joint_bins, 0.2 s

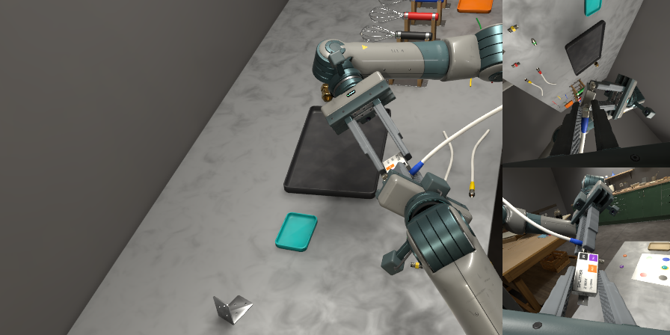R joints 72 -11 -42 37 -67 105 -56, 589 212 253, -69 67 -28, 72 56 -42, 39. L joints 21 55 3 122 -77 67 120, 547 265 274, 42 -83 -38, 83 19 52, 19. Torso joints 724. Camera 306 1067 1011, 43 -64 -64, -88 -45 -15

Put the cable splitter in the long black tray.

128 128 128 128 128 128 128 59 128 128 128 128 128 128 128 37 128
